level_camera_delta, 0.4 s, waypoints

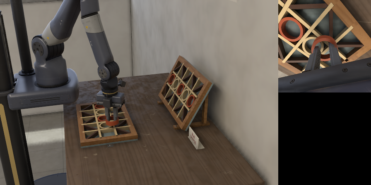R -132 695 1290, 1 100 1, 95 0 -30, 22. Base. Camera 755, -1 41 91, 100 2 0

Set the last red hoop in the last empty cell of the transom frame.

R484507445498500500504 B500500500
